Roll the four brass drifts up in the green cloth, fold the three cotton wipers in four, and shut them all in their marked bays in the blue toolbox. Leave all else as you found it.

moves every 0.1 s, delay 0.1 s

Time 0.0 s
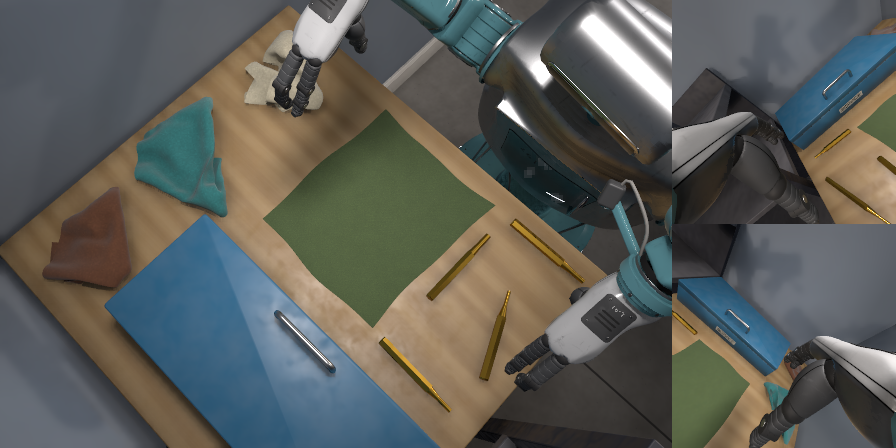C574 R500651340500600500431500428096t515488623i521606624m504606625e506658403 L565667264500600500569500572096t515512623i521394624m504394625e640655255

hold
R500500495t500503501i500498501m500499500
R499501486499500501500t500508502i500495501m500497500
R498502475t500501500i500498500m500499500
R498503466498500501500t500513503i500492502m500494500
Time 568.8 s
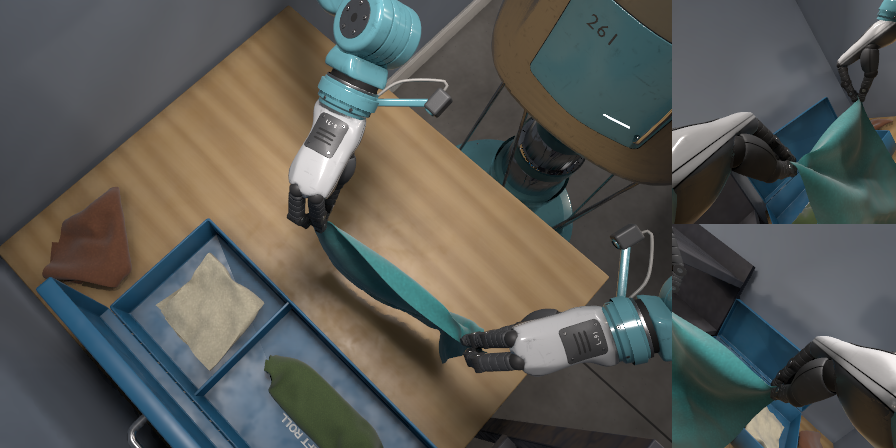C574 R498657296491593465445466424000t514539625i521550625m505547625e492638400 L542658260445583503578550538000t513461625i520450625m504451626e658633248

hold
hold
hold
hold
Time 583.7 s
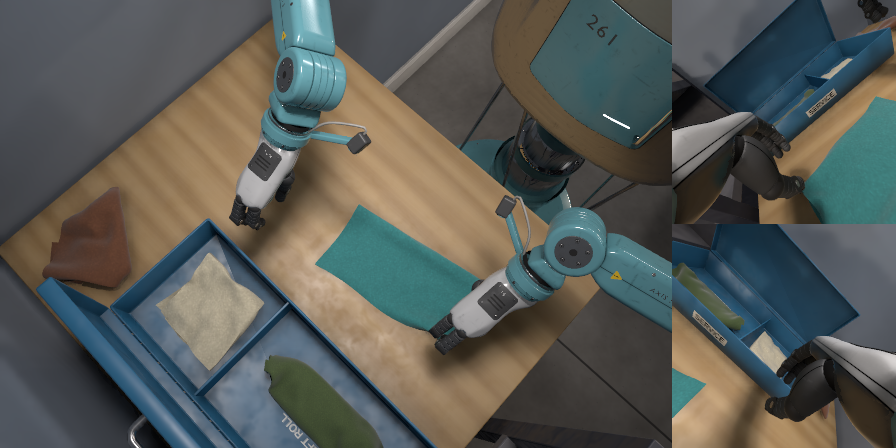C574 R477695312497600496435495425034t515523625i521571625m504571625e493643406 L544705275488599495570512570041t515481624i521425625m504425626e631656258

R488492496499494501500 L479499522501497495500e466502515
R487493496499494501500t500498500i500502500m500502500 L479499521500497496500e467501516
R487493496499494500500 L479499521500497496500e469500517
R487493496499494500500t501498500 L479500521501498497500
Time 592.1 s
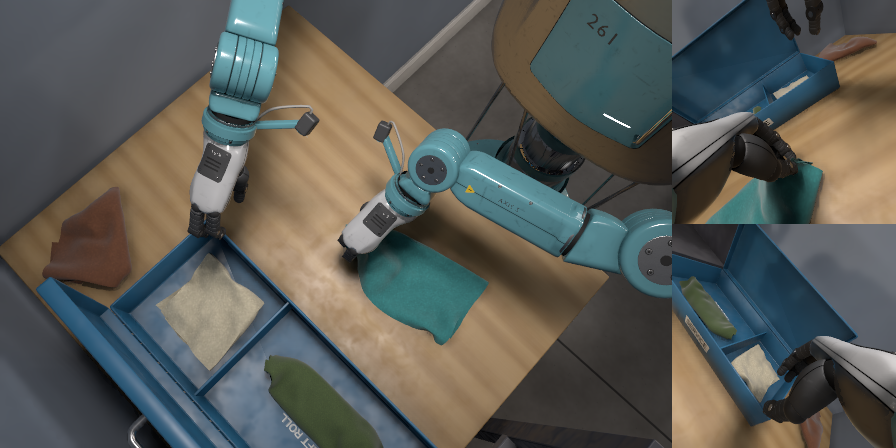C574 R465688308496600493451492413041t515519625i521574625m504575626e492639404 L512714307487598512564499577000t516460625i522445626m504446626e599661286

L507489495504499504500
L508490495504499504500
L509490495505499505500
L509490494505499505500
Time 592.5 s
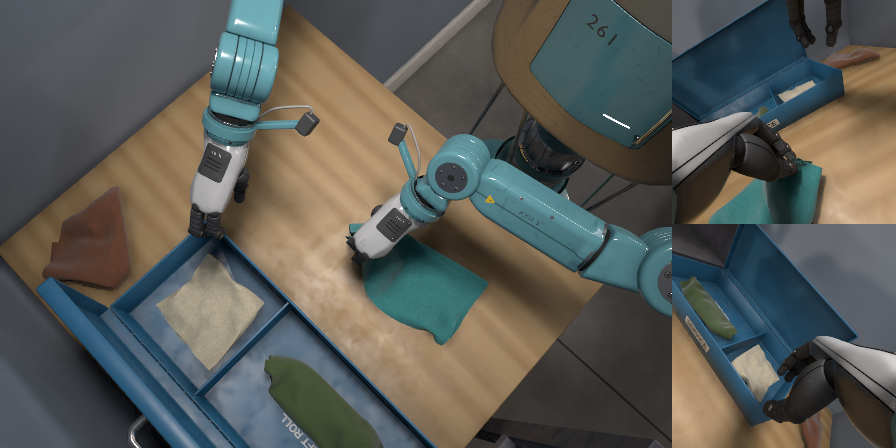C574 R465687308496600493451492413041t515519625i521574625m504575626e492639404 L515710305481596518563498578000t516460625i522445626m504446626e605662280

L509491493506499505500
L510492493506499505500
L511494493506499506500
L512495493506498506500
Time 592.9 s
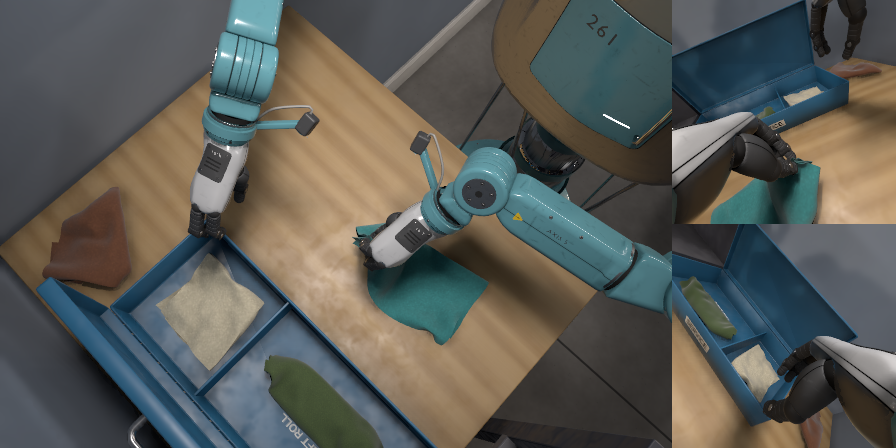C574 R465688308496600493451492413041t515519625i521574625m504575626e492639404 L519706302473593526562496578000t516460625i522445626m504446626e612664274

L512495493506498506500
L512495493507499506500e521502488
L512496492507499506500
L512496492506499506500
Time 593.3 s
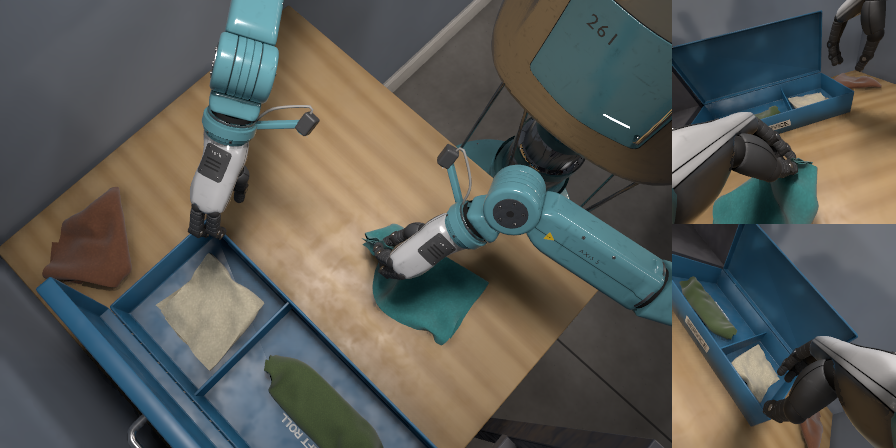C574 R465687308496600493451492413041t515519625i521574625m504575626e492639404 L524704299464587534560494579000t516460625i522445626m504446626e621665269

L512497492506498506500
L512498492507498506500
L512499493506499505500
L510499494505499505500
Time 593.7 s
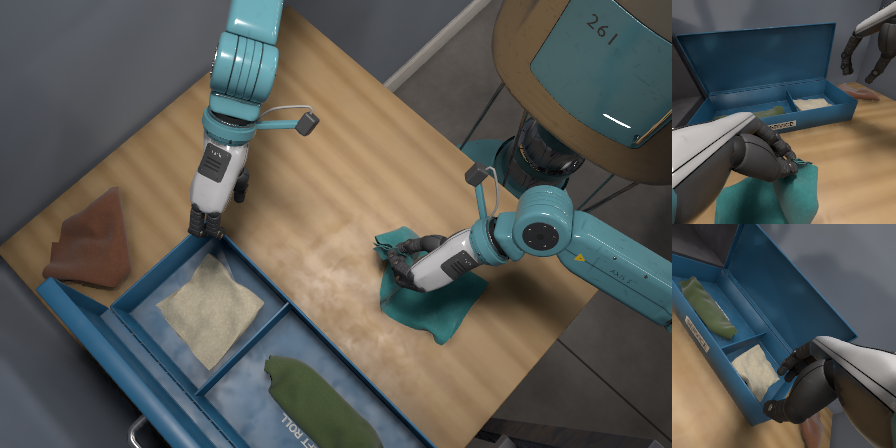C574 R465688308496600493451492413041t515519625i521574625m504575626e492639404 L528702296456580540559492580000t516460625i522445626m504446626e631667267

L507500495504499504500
L505500496503499502500
L503500499
hold
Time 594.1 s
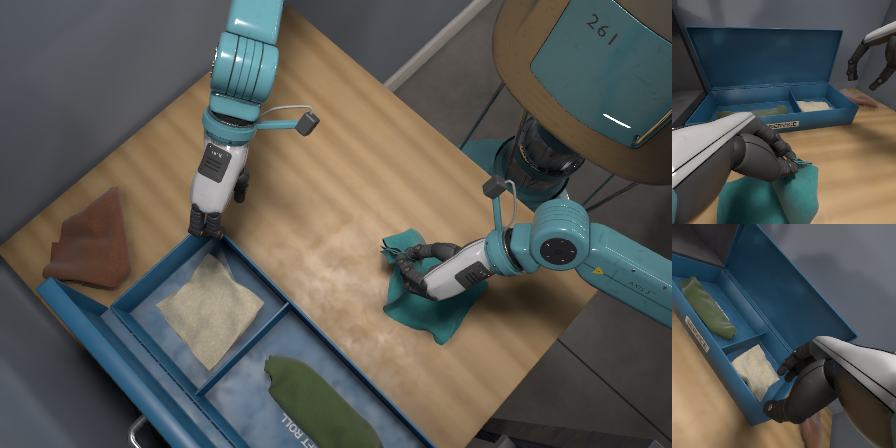C574 R465688308496600493451492413041t515519625i521574625m504575626e492639404 L531702295453577543559491580000t516460625i522445626m504446626e636668266

hold
hold
L502500498501500502500
L504501497502500504500
L507502495503499505500
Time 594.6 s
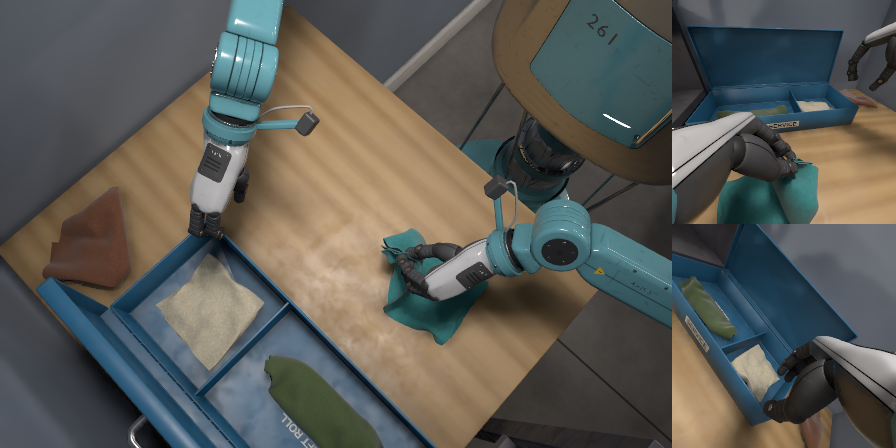C574 R465688308496600493451492413041t515519625i521574625m504575626e492639404 L531702295451575544559491580000t516460625i522445626m504446626e638669266

L509503494504499506500
L510504493505499507500e521503498
L510504494505499507500e521503499
L510505494505499507500e521504502
